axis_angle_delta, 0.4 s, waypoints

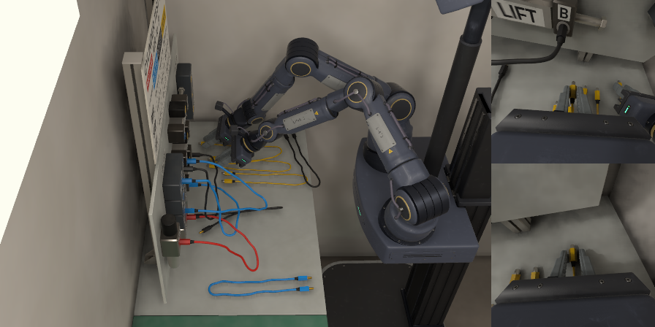R 655 -310 16, 73 -7 -68, -10 -100 0, 23. L 606 -155 71, 74 -8 -67, -1 -99 10, 13. Base. Camera 554 1254 1466, -2 -71 -71, -100 2 0

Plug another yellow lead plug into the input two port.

right position: 0.0 0.0 0.1; rotation: -0.85 -0.51 0.11 0.1; gripper: 0.0
left position: 0.0 0.0 0.0; gripper: 0.0
base: 0.0 0.0 0.0
